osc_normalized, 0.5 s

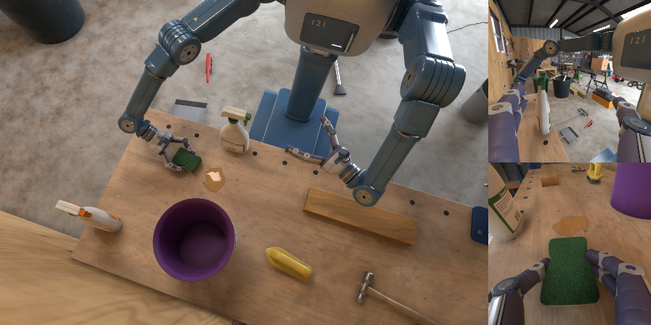R 597 -353 26, 15 81 -57, 98 -18 0, 51, tips 0 -35 146, 12 32 147, -12 33 147. L 474 34 254, -48 -88 0, -88 48 0, 126, tips 0 75 145, 12 -74 147, -12 -74 147. Camera 898 -25 1059, -33 -11 -94, -32 95 0

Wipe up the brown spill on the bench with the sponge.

[0.000, 0.000, 0.000, 0.000, 0.000, 0.000, 1.00, 0.000, 0.200, -0.090, 0.000, -0.149, -0.057, 0.000, -0.149, -0.056, 0.000, 0.000, 0.000, 0.000, 0.000, 0.000, -1.00, 0.000, 0.000, 0.000, 0.000, 0.000, 0.000, 0.000, 0.000, 0.000]
